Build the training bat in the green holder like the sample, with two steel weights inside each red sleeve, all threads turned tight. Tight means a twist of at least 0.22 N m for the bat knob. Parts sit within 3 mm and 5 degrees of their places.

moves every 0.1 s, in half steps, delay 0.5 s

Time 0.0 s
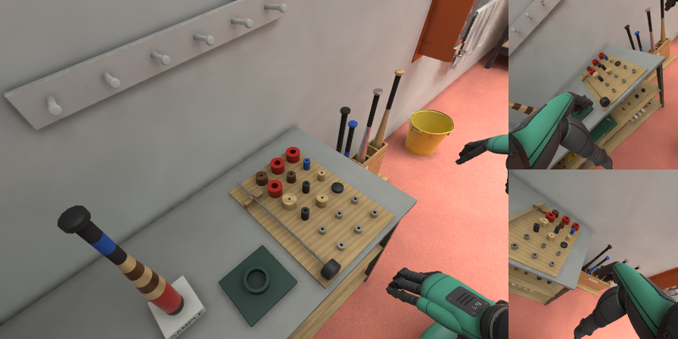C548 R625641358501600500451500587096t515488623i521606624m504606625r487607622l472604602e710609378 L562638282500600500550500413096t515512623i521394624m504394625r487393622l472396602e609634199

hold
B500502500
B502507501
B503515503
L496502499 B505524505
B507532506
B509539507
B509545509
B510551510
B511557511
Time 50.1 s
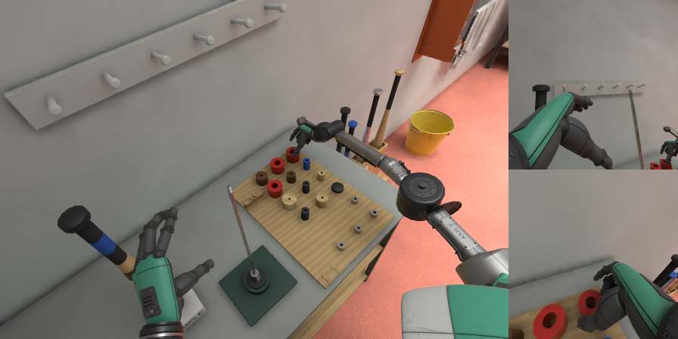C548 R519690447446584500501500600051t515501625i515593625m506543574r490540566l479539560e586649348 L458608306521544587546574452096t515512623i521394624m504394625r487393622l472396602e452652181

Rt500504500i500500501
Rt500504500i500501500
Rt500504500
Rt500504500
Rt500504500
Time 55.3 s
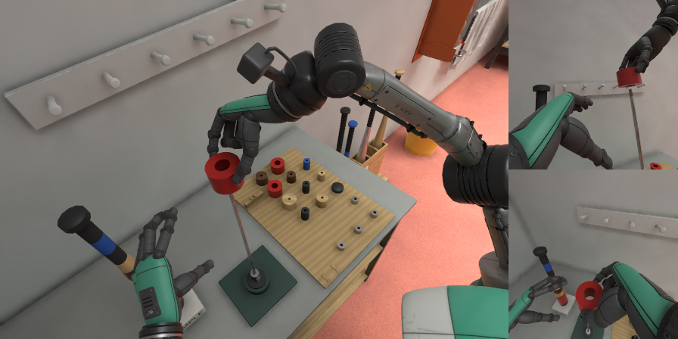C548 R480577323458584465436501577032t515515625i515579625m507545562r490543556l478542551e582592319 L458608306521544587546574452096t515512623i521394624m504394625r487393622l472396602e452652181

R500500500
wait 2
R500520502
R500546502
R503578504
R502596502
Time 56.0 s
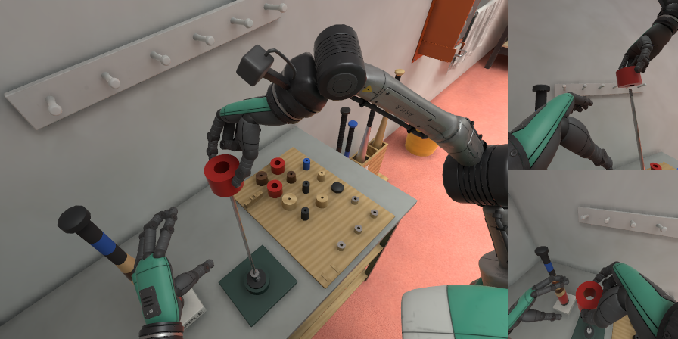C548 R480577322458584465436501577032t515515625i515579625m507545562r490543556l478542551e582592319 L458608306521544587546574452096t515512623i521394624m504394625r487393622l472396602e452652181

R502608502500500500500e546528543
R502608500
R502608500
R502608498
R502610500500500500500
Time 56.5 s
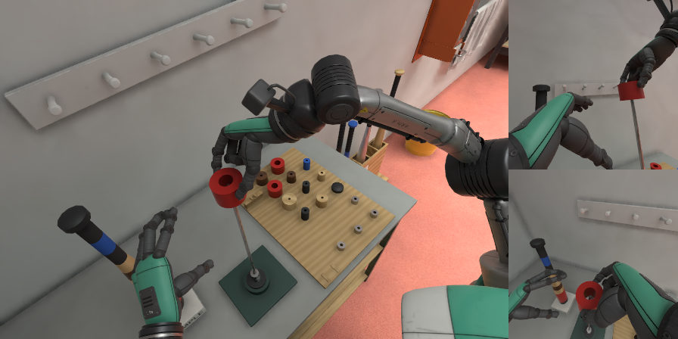C548 R480592323458584465436501577032t515515625i515579625m507545562r490543556l478542551e589596327 L458608306521544587546574452096t515512623i521394624m504394625r487393622l472396602e452652181

R502608500e520526523
R500608500e515524520
R500608500e511524518
R500610500e505526517
R502608500e501526516
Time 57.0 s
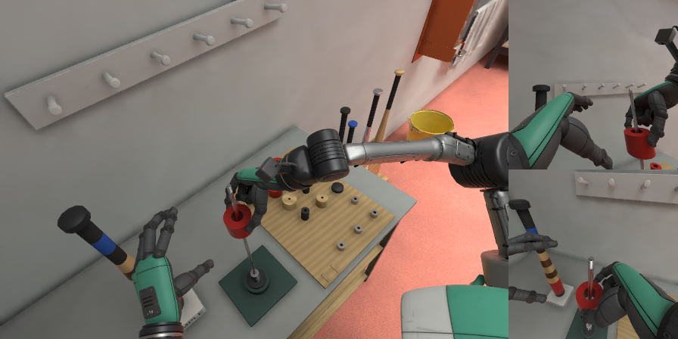C548 R480620323458584465436500577032t515515625i515579625m507545562r490543556l478542551e597604336 L458608306521544587546574452096t515512623i521394624m504394625r487393622l472396602e452652181

R502608500500500500500e499528516
R502608500502500502500e494528515
R504608497505500505500
R507602493508500509500
R509586490510500509500
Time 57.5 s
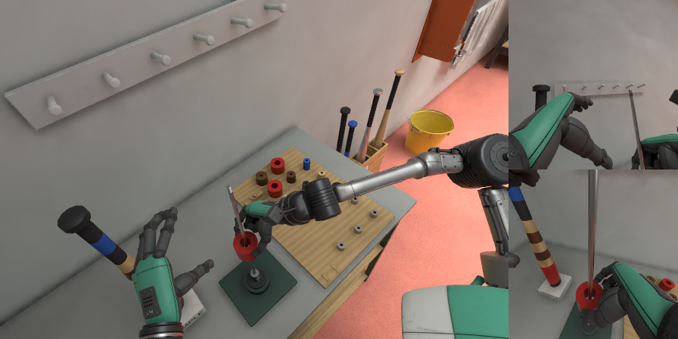C548 R479648323458584465436500577032t515515625i515579625m507545562r490543556l478542551e599610340 L458608306520544587546574452096t515512623i521394624m504394625r487393622l472396602e452652181

R507564491510500509500
R503536495
R502518498
R498506502
R497504505
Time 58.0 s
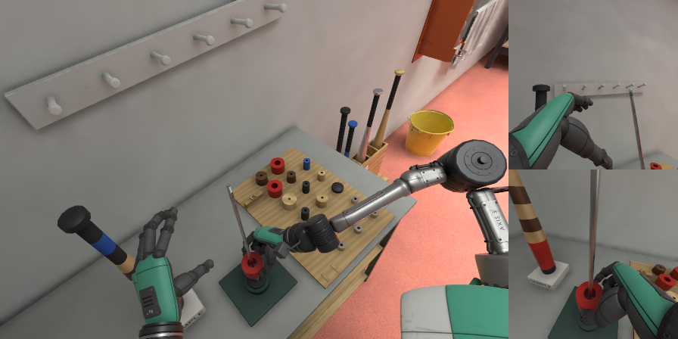C548 R480675323455584469436493577032t515515625i515579625m507545562r490543556l478542551e598619344 L458608306521544587546574452096t515512623i521394624m504394625r487393622l472396602e451652181

R495504507
R495504507e493496497
R495506507
R495508507497500496500
R497512505492500491500
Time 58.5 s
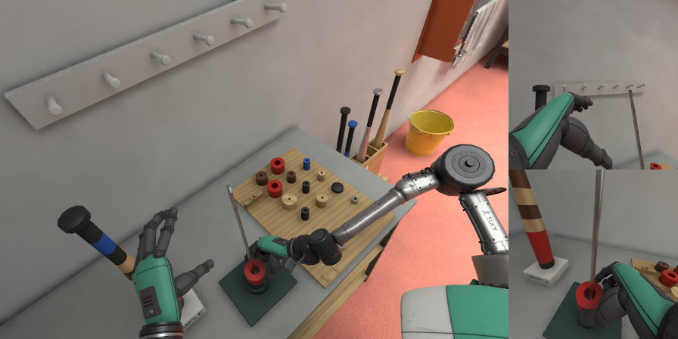C548 R480680322453583472436490577032t515515625i515579625m507545562r490543556l478542551e597623346 L459608306520544587546574452096t515512623i521394624m504394625r487393622l472396602e452652181

R498508500488500490500
R500504498
hold
R502500500
hold
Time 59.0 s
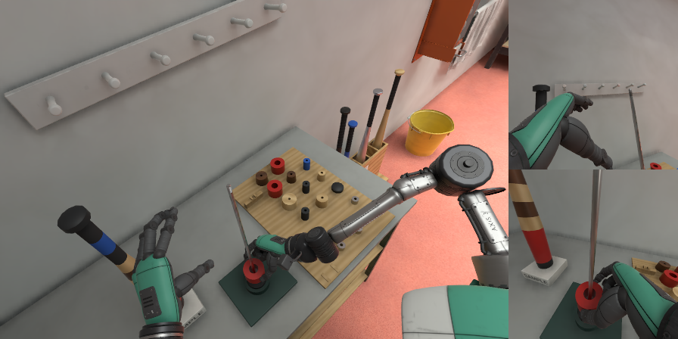C548 R479682324455584470436494577032t515514625i515579625m507545562r490543556l478542551e596622345 L458608306520544587546574452096t515512623i521394624m504394625r487393622l472396602e452652181

R502502500
R500518500498500498500
R500536500
R500540500498500498500
R502540500
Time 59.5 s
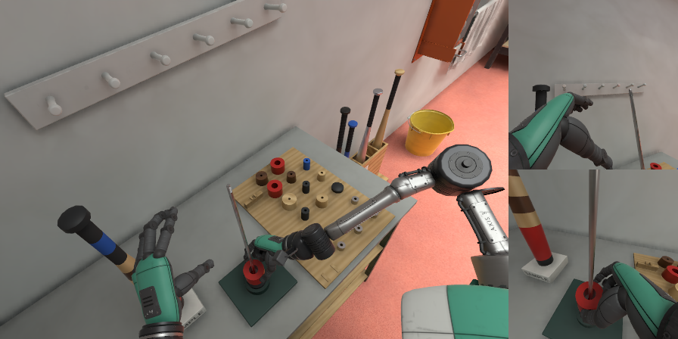C548 R479683324457584467436498577032t515515625i515579625m507545562r490543556l478542551e595622345 L458608306520544587546574452096t515512623i521394624m504394625r487393622l472396602e452652181

R498518500
hold
hold
hold
R500504500t499518497
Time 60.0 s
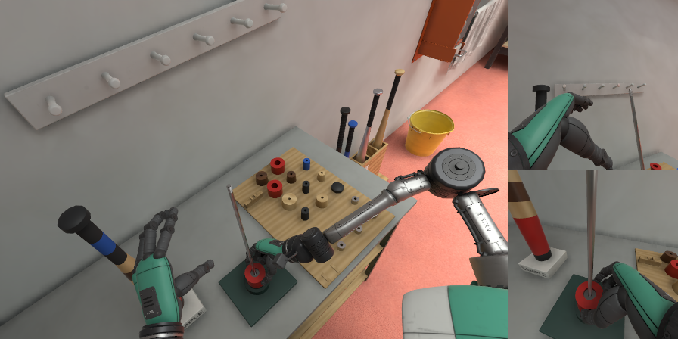C548 R480690324458584465436500577032t515514625i515579625m507545562r490543556l478542551e594626346 L458608306520544587546574452096t515512623i521394624m504394625r487393622l472396602e452652181

Rt499514499i501489500m500500501
Rt499500502i500501502m500499504r500500501
Rt499487501i499514501m500498507r500499504l501499502
Rt500475498i500525497m500498508r500498507l501499503
Ri500521497m500500507r500499505l500499504
Rt500486497i500512497m500501505l500499503
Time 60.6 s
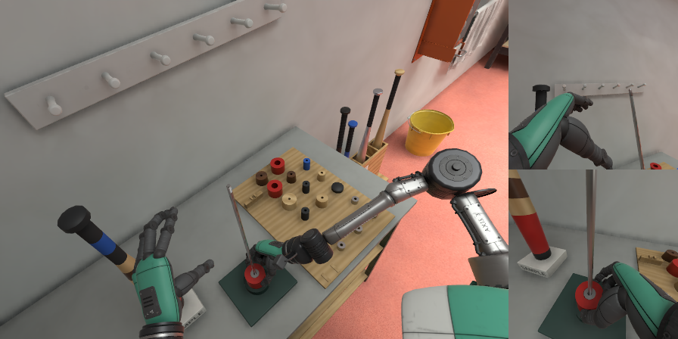C548 R479690324458584465436499577032t515515625i516579625m507545562r490543556l478542551e594626346 L458608306520544587546574452096t515512623i521394624m504394625r487393622l472396602e452652181

Ri500503499r500500502l501498504
hold
R500500500r500500502l501499503
Rr500500502
hold
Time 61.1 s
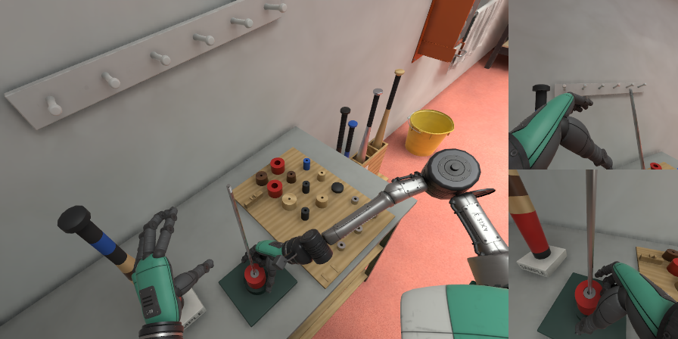C548 R479691324458584465436500577069t515490623i515605624m507543573r490541562l478540555e593626346 L458608306520544587546574452096t515512623i521394624m504394625r487393622l472396602e452652181

R505496503t500510502i500490502r500499501l500501501
R519490515t500515502i500484502e522486498
R537482530t501515499i500484496e545486501
R560476545t500512493i500488490e573488502
R578476554500502500500t500511486i501489483
R588482556500504500500t501510485i501491487
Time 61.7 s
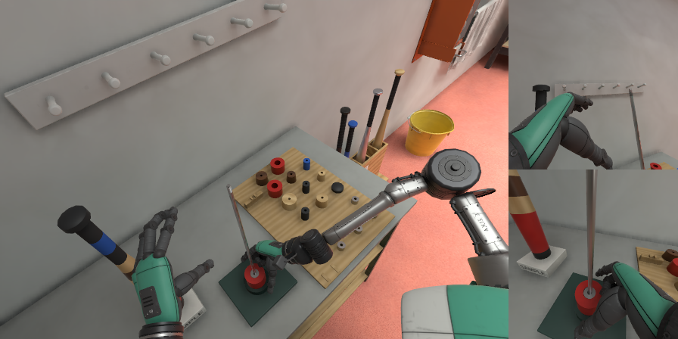C548 R480691324458584465436500577068t515490623i515603624m506544574r490541566l479539559e594626346 L458608306521544587546574452096t515512623i521394624m504394625r487393622l472396602e452652181

R594492551500508498500t500504491i500497493
R595500547500510498500t500505495i500498499
R597506545500510500500t500503499i500498500m500500499l500500499e610552482
R598508542500510500500t500500499i500499500m499500500e613564473
R600512542500510500500t500500499i500498500e609568462
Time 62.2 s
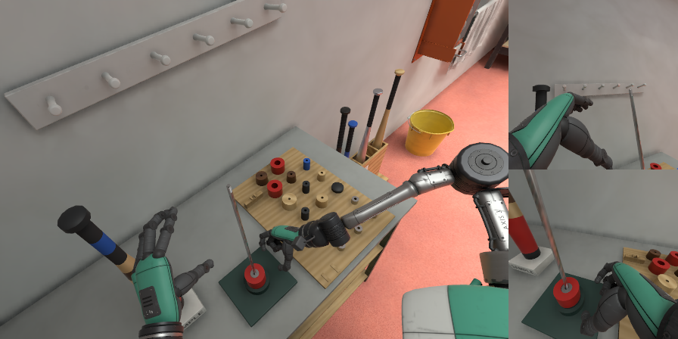C548 R495686335457584466437499578032t516513612i516578609m506544574r490540566l479539560e613624347 L458608306521544587546574452096t515512623i521394624m504394625r487393622l472396602e452651181

R599508544500510500500t500501499i500500499m500500501
R599510544500510498500i500500499l500500501
R597508545502512498500i500501500
R596508543502512498500
R598510542500510500500
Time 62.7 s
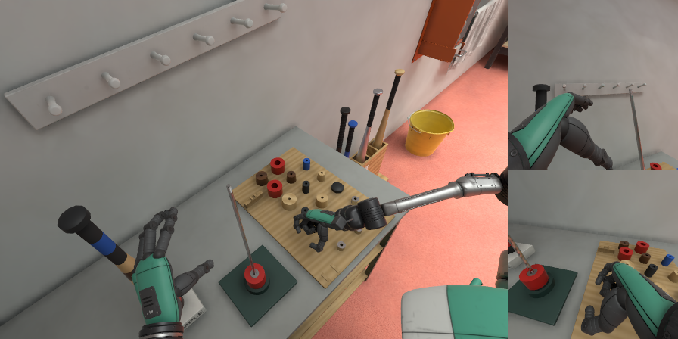C548 R521687347454584470445500583028t516517607i516575608m506544574r490540566l479539559e642637340 L458608306521544587546574452096t515512623i521394624m504394625r487393622l472396602e452652181

R598510542500510500500
R599510544500510498500e548554421
R597510545500508498500e535550427
R597512545500506500500e527544431
R592512541500504500500e519532442
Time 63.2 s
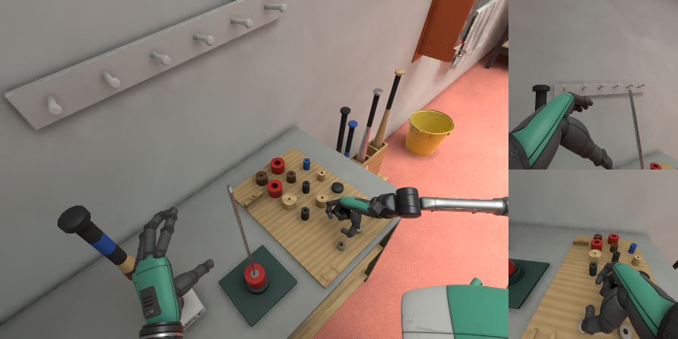C548 R546690358452584475453500588026t516518606i516576607m506544575r490540566l478539560e663653323 L458608306521544587546574452096t515512623i521394624m504394625r487393622l472396602e452652181

R575510534
R551506524
R527504514
R511502504
R502500502502502498500
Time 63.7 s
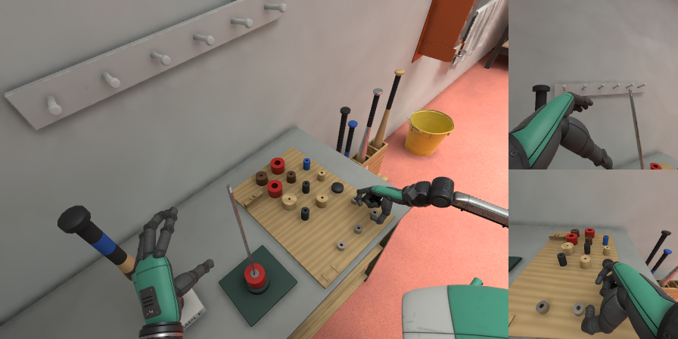C548 R571693369450583478459500591026t516518606i516576607m506544575r490540566l478539560e672665304 L458608306521544587546574452096t515512623i521394624m504394625r487393622l472396602e452652181

hold
R500500500500500500500
hold
R500498500
hold
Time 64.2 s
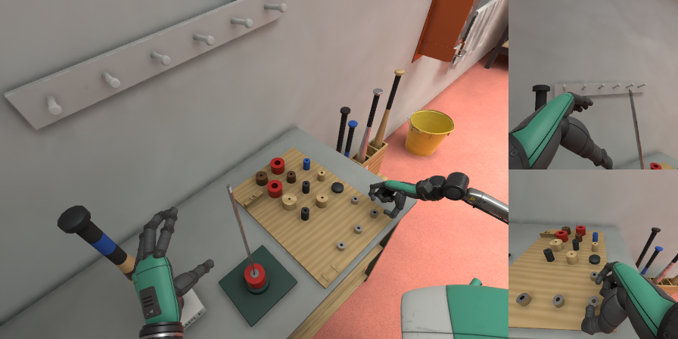C548 R578694372450584478460500592026t516518606i516576607m506544575r490540566l478539560e673666301 L458608306520544587546574452096t515512623i521394624m504394625r487393622l472396602e451652181

hold
hold
R498522502t501504500i500496500
R497546505t501505500i500495500e500502500
R497554505i501495500e498502502
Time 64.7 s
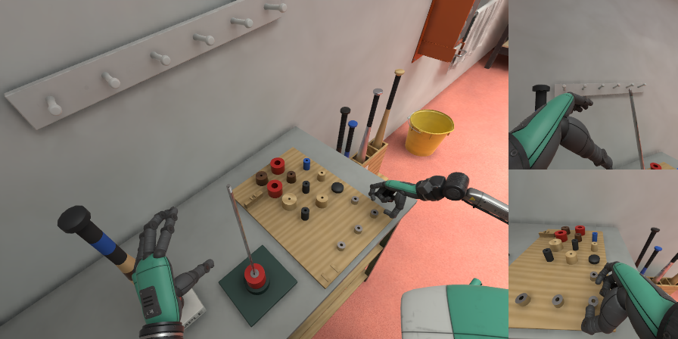C548 R578694372450584478460500592026t516518606i516576607m506544575r490540566l478539560e673666301 L458608306521544587546574452096t515512623i521394624m504394625r487393622l472396602e452652181

R499546504i500495500e500502500
R500536502i500495500
R500526500t500501500i500495500
R500514498t501503500i501495500
Rt501504500i501495500
Rt501504500i501495500
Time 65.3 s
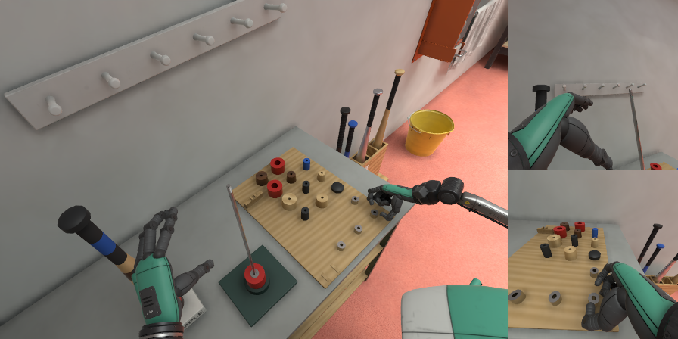C548 R578703373450584478460500592019t517523606i517570607m506544575r490540566l478539560e673666301 L458608306520544587546574452096t515512623i521394624m504394625r487393622l472396602e452652181

Rt500504500i500501500
R500500500t499500500i500499500
Rt500502498i500496498m500500499r500500499l501500499
Rt500505497i501492496m500500497r500500497l501500497
Rt501508497i502491496
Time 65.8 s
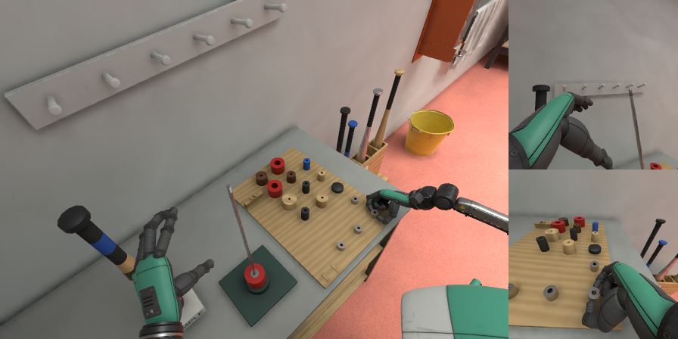C548 R578708373450584478460500592012t517527607i518563608m506544575r490540566l478539560e673666302 L458608306520544587546574452096t515512623i521394624m504394625r487393622l472396602e452652181

Rm500500497r500500497l501500497
Rt501508497i502490496m500500497r500500497
R500496500m500500497l501500498
R500474500i501489495m500500497r500500497l500500498
R498448498e500502500
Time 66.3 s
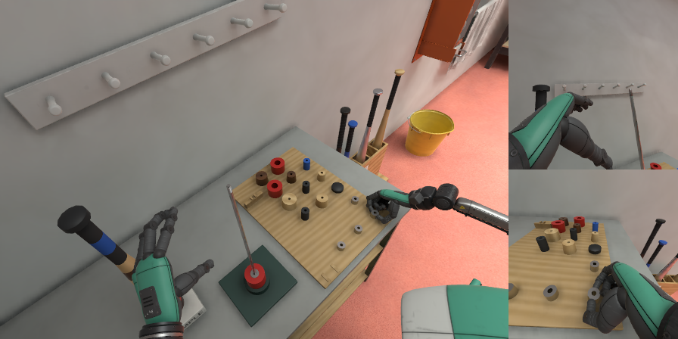C548 R578708373450584478460500592009t517529606i518562607m506544573r490540564l479539558e673666302 L458608306520544587546574452096t515512623i521394624m504394625r487393622l472396602e452652181

R491418495m500500497r500501497l500500498e495502509
R481400493500498500500e493494521
R464394488500496500500m500500497r500501498l500501498e487482541
R448398482500494500500e484472551
R435406476500494500500e478462561
